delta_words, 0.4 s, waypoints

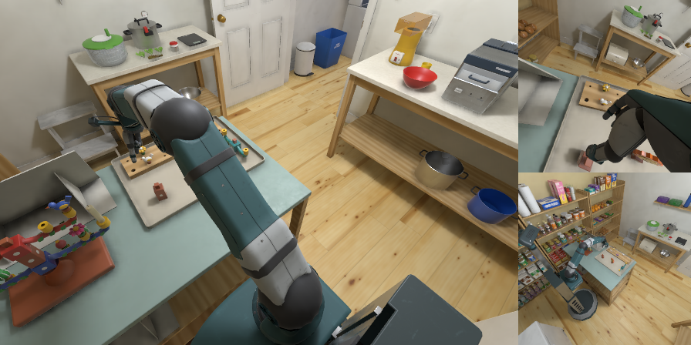R -425 579 592, -10 93 -36, -28 32 91, 36, tips 15 12 124, 15 81 125, 7 44 75. Base. Head -40 49. Camera 776, 0 75 66, 100 0 0

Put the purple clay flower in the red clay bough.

R right 47 down 72 away 147 tipaway 11 cw 6 tipleft 6 open 1t500500500m500500499 B500500500
